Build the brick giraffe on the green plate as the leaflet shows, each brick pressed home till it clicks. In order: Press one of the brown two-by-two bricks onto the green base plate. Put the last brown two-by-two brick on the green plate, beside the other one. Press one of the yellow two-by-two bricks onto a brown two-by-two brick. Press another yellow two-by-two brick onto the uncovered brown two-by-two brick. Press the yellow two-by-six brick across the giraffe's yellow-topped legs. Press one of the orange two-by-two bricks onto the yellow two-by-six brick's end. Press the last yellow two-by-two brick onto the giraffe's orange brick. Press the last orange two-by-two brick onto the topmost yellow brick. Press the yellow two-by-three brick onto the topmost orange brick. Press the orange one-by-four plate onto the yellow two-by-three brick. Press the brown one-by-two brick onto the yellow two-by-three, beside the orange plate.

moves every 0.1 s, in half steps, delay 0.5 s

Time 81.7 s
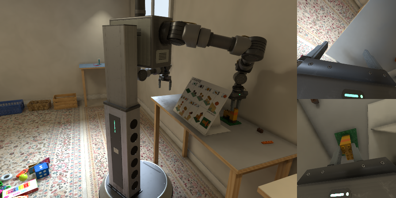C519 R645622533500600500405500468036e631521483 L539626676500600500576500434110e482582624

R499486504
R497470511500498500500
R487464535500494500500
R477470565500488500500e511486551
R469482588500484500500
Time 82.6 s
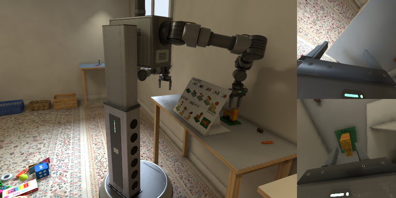C519 R642615540500600500407501464053e632519488 L539625675500600500575500434110e482582624

R455502599500480500500
R452502596500478500500e483502596
R448502595500476500500e479496595
R445500592500476500500
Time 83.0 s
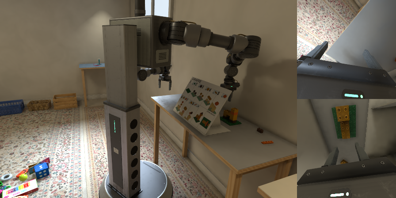C519 R636614559500600500412500453053e633520507 L539626676500600500575500434110e482582624

R442502589500476500500
R442502589501474499500
R442502589501474499500
R441502591500474500500
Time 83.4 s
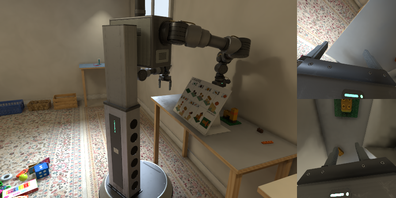C519 R626614580500600500421500439053e630522528 L539626676500600500575500434110e482582624

R439504589500474500500
R439514581500472500500
R439528566500468500500
R443550537500466500500
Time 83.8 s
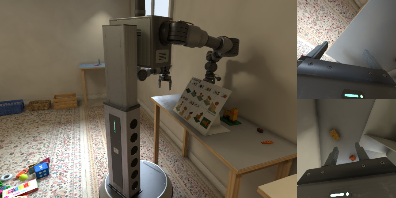C519 R614614600500600500433500426053e622523547 L539626676500600500575500434110e482582624

R452566509503466500500e472528520
R463570489503472500500
R473564484501478501500
R484550487500486500500
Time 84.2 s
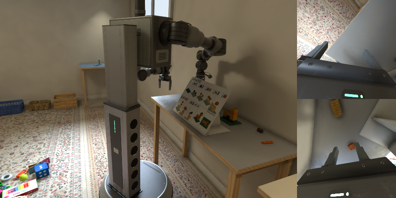C519 R600617619500600499453499412053e609525565 L539626676500600500575500434110e482582624

R493532496
R497516500500498500500
hold
hold
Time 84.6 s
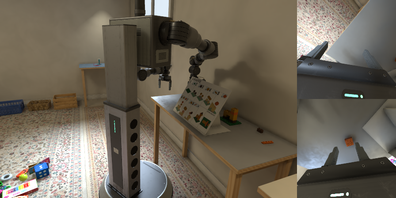C519 R592629620500600500471500404053e603532568 L539626676500600500575500434110e482581624

hold
R499514501
R497526503
R497534503
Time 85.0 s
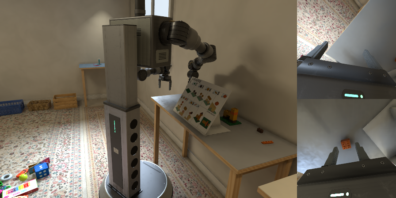C519 R590634619500600500475500403053e602534568 L539626676500600500575500434110e482581624

R500534503
R500528500
R500520500
hold
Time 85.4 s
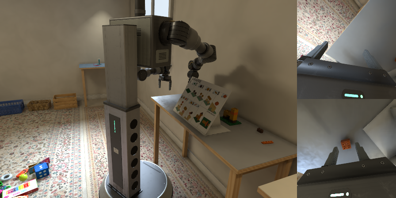C519 R590636619500600500475500403053e600536568 L539626676500600500575500434110e482581624

R500504500
hold
R501502499500500500460
R501502499500500500460
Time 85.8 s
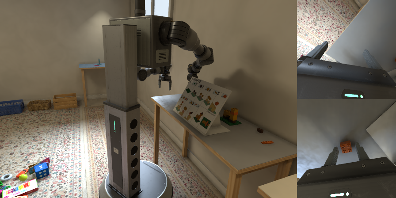C519 R590642619500600500475500403053e597540569 L539626676500600500575500434110e482581624

R500502500500500500460
R500502500501500499461
hold
R500502500500500500500
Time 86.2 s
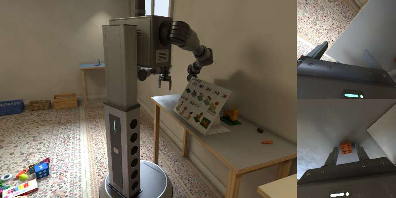C519 R590643619500600500475500403053e597540569 L539626676500600500575500434110e482581624

hold
hold
hold
R501484501
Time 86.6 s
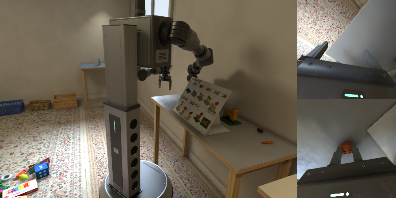C519 R590643619500600500475501403031e598540569 L539626676500600500575500434110e482581624

R503462503500502500500
R511432508500510500500
R520412511500518500500
R533400513500524500500
R538404507499528501500e531434494
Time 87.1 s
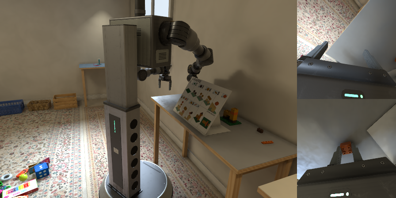C519 R590641619500600500475500403031e598539569 L539626676500600500575500434110e482581624

R548420483499534501500e542446475
R557444455500534500500e557452452
R565470426500532500500e566462428
R564490411499528501500e564476417
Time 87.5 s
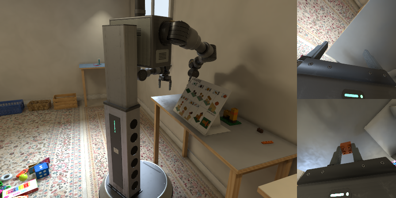C519 R593626621500600501467501406031e605529567 L539626676500600500575500434110e482581624

R561502405499526501500e558492408
R561502405500526500500e554494401
R559502404500526500500e547494402
R559502404500526500500
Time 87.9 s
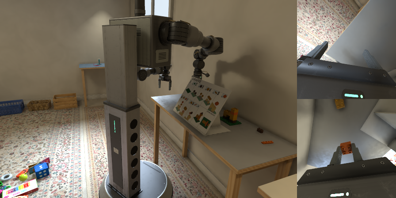C519 R604611615501600501445501416031e616519558 L539626676500600500575500434110e482581624

R559504404499526501500
R557504401499526501500
R552502400500524500500
R548502398499522499500
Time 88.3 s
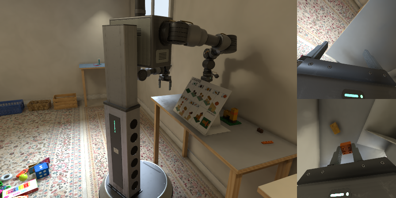C519 R619610592500600501428501431031e627517537 L539626676500600500575500434110e482581624

R542502395500520500500
R540502393500520500500e506482398
R537502395500520500500
R534504398499520501500
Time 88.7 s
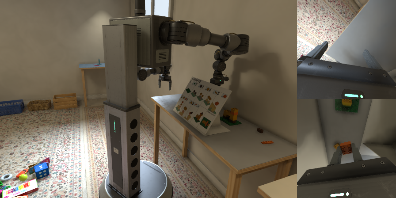C519 R629610574500600500417500444031e633517516 L539626676500600500575500434110e482581624

R530508411500516500500
R524514428500512500500
R516518456499508499500
R508520480
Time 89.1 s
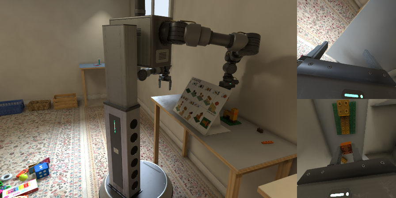C519 R638610551500600500410500457031e634515495 L539626675500600500575500434110e482582624

R504514493
hold
hold
R497502500
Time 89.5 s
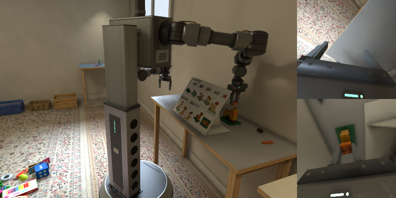C519 R644612533500600500405500467031e631515482 L539625675500600500575500434110e482582624

hold
hold
hold
hold
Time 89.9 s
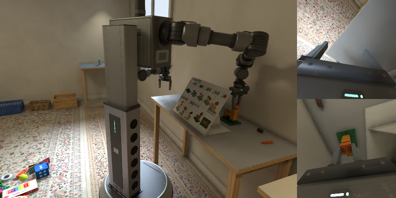C519 R645614532500600500405500468031e631515481 L539626676500600500575500434110e482582624

hold
hold
hold
R500504503
R501506504
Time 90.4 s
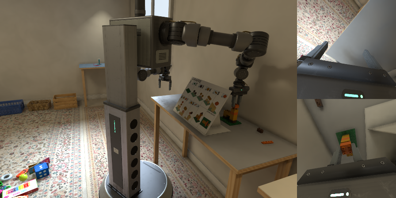C519 R644614532500600500405500468031e631515481 L539626676500600500575500434110e482582624

R501508504
R501508501
R500506500
R499506499
R499506499
R500508500
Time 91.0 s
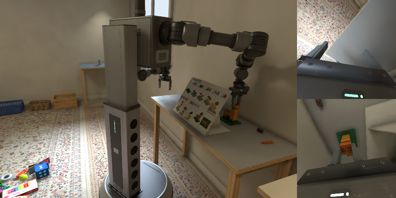C519 R645615533500600500405500468031e631516482 L539626676500600500575500434110e482582624

R500512500
R500518500
R500522500
R500524500
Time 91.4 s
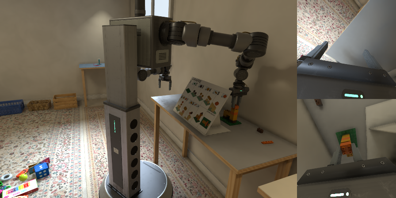C519 R645616533500600500405500468031e631516482 L539626676500600500575500434110e482582624

R500524500
hold
hold
R500514500
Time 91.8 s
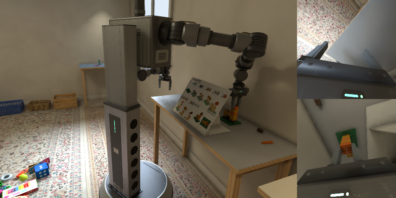C519 R645617533501600500405501468031e631517483 L539625676500600500575500434110e482582624

R500506500
R500504500
R500502500501500501522
hold
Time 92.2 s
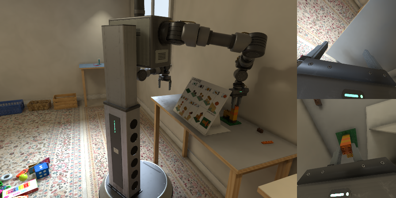C519 R645617533501600500405501468031e631517483 L539626675500600500575500434110e482582624

R500502500500500500500
hold
hold
hold
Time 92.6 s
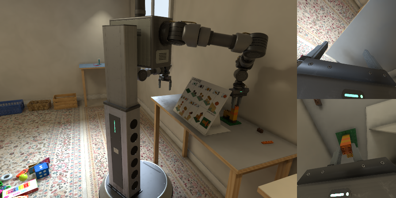C519 R645617533500600500405500468031e631517482 L539626676500600500575500434110e482582624

R499486501
R497468508500498500500
R492462531500490500500
R484470558500482500500
R479490583500474500500
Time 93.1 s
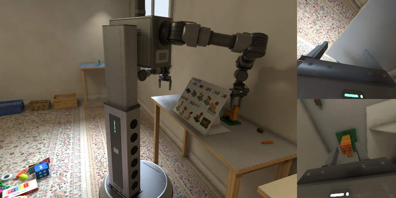C519 R645617533500600500405500468053e631517482 L539626676500600500575500434110e482582624

R477510599500470500500
R475526605500470500500
R475534602500470500500
R476540600500470500500
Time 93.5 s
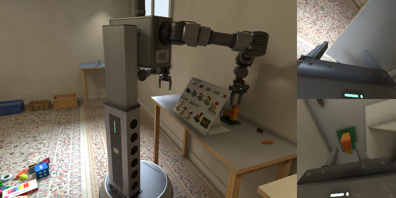C519 R644611537500600500407500463053e632515486 L539625675500600500575500434110e482582624

R476544598500470500500
R475544596500470500500
R476544598501470499500e470520603
R477544596501470499500
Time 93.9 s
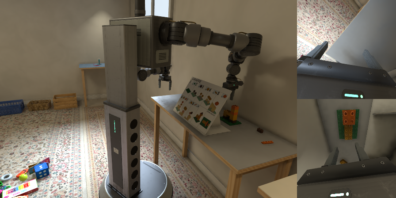C519 R638614560500600500418500442053e633519506 L539626676500600500575500434110e482582624

R477542591500472500500
R479540578500476500500
R486536562501482499500
R492532540501488499500
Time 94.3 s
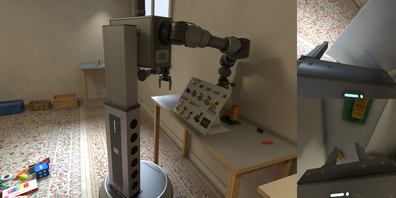C519 R634622579499600500431500427053e629525529 L539626676500600500575500434110e482581624

R496524518
R500514506501498499500
hold
hold
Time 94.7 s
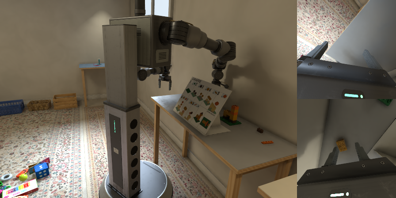C519 R630630597499600500447499415053e619530548 L539626676500600500575500434110e482581624

hold
hold
R501514501
R501526501
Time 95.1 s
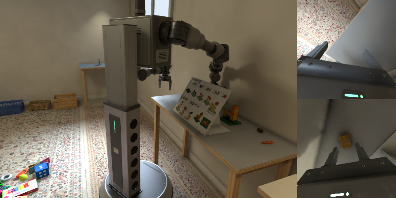C519 R629634601500600500450500413053e616532551 L539626676500600500575500434110e482581624

R500536503
R500536503
R499528501
R500518500
R501510501
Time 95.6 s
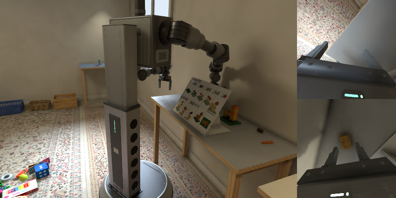C519 R629636601500600500450500413053e615534552 L539626676500600500575500434110e482581624

hold
hold
R500502500500500500460
R500502500500500500460
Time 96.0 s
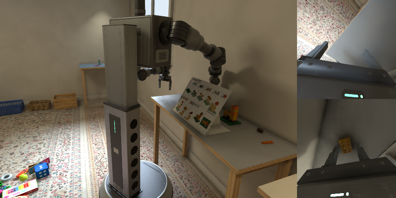C519 R629642601500600500450500413053e612538554 L539626676500600500575500434110e482581624

R500502500500500500460
R500502500500500500461
hold
hold
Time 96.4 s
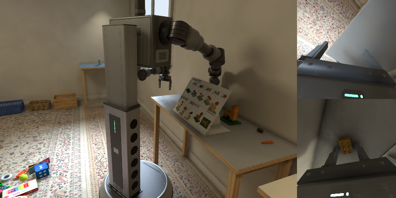C519 R629643601500600500450500413053e611538554 L539626676500600500575500434110e482581624

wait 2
R500484497
R501464490500504500500
R510444467500510500500
R514436441499518501500
R520436421499524501500e562448407
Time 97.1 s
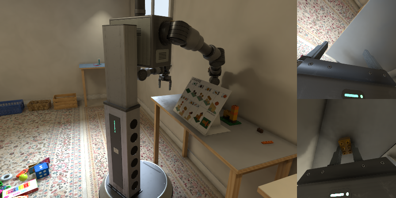C519 R629643601500600500450500413031e611538554 L539626676500600500575500434110e482581624

R521444408500528500500e557452398
R521448402500528500500
R523448404499528501500
R523448404499530501500
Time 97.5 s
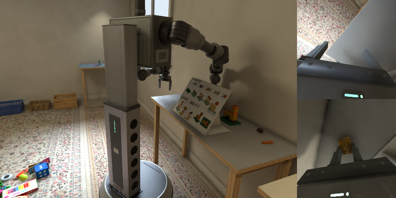C519 R630634597501600500446501416031e621531544 L539626676500600500575500434110e482581624

R523450404499530501500
R524452402499530501500
R523456401500530500500
R523466401500530500500
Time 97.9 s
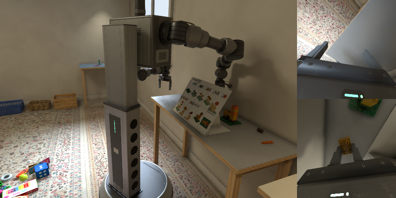C519 R634621577501600501430501428031e631522521 L539626676500600500575500434110e482581624

R524478400500530500500
R521496411499526501500
R517512426499522501500
R511520458500514500500
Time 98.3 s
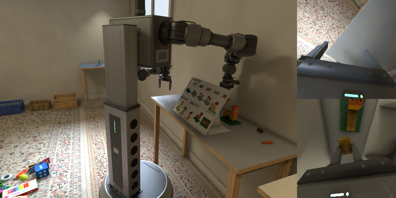C519 R640609554501600500415501448031e634516499 L539626676500600500575500434110e482581624

R504522482500506500500
R501516496
hold
hold
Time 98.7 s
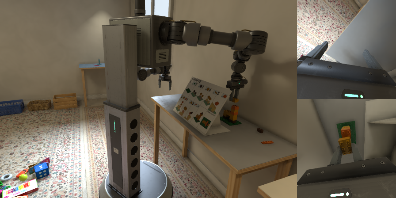C519 R644606536500600500407500464031e632514482 L539625675500600500575500434110e482581624

hold
hold
hold
hold
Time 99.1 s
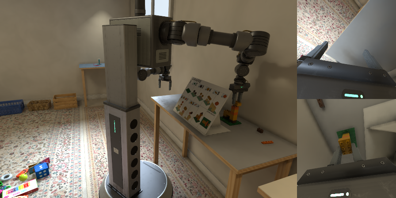C519 R645610532500600500405500468031e631515480 L539626676500600500575500434110e482581624

R499506501
R499510501
R500510500500498500500
R501508501
R500506503
R499508501
R500512500
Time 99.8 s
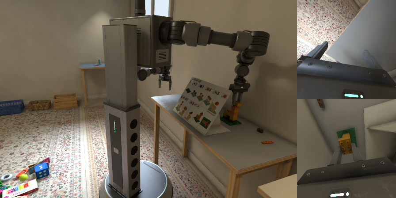C519 R645610532500600500405500468031e631515480 L539626676500600500575500434110e482581624

R500518500e501498504
R500522500
R500524500
hold
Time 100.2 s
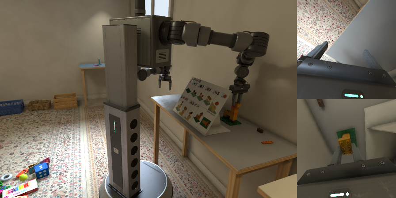C519 R645611533500600500405500467031e631516481 L539626676500600500575500434110e482581624

hold
hold
R499514499
R499506499
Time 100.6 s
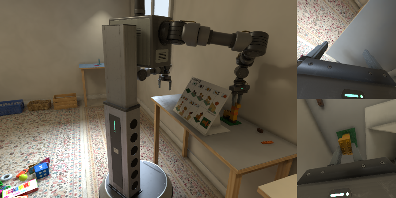C519 R645612533500600500405500467031e631515481 L539625675500600500575500434110e482581624

R500504500
R500502500500500500522
hold
hold
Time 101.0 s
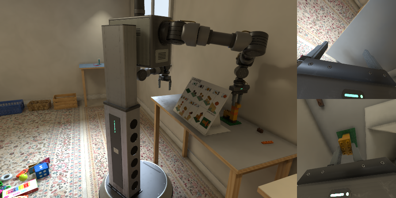C519 R645612533501600500405501467031e631515481 L539626675500600500575500434110e482581624

hold
hold
hold
R500488497500498500532
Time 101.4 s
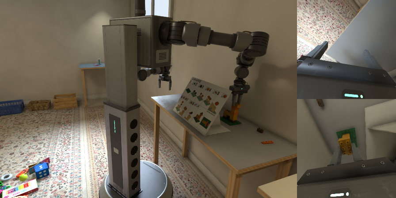C519 R645612533500600500405500467046e631515481 L539626676500600500576500434110e482581624

R503474492500494500500
R508476472500482500500
R517490449500468500500
R525514426500452500500
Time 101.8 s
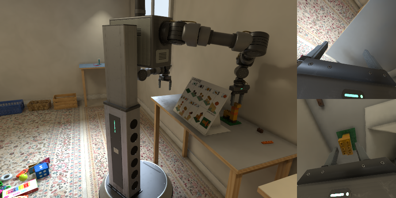C519 R645612533500600500405500467053e631515481 L539626676500600500575500434110e482581624

R531532412500442500500
R531540404499440501500
R531540407500438500500
R530542408500438500500
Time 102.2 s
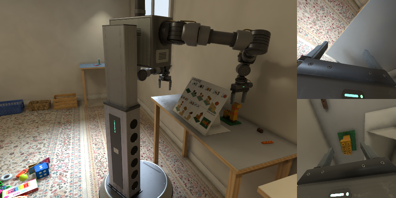C519 R647608527500600500411500455085e630513475 L539626676500600500575500434110e482581624

R531542407500438500500
R532540408500438500500
R532542405501438499500
R532542408501438499500
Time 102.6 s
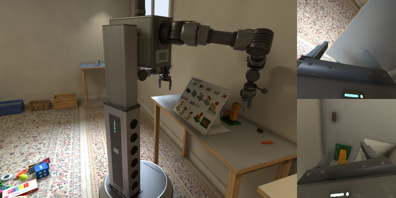C519 R653615508500600500438500422085e626513465 L539626675500600500575500434110e482581624

R530538414499442499500
R525536426499450499500
R520534443501462499500
R513530465500476500500e504510513
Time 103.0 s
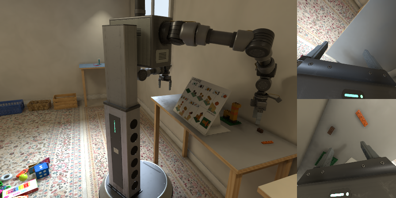C519 R661625485499600501484500401085e623514459 L539626676500600500575500434110e482581624

R506524483499488499500
R503514497
hold
R500502500500500500500
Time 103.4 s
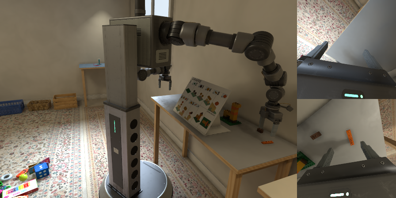C519 R665631472500600501515501401085e623518460 L539626676500600500575500434110e482581624

hold
hold
R499500501500512500500
R499500501500526500500
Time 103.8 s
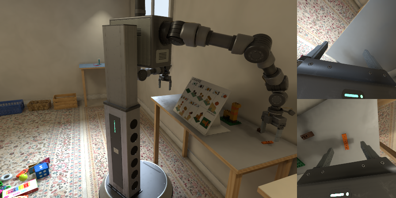C519 R666634469500600500521500402085e624519462 L539626676500600500575500434110e482581624

R499500499500542500500
R500498500500556500500
R500496500500566500500
R501498501500572500500
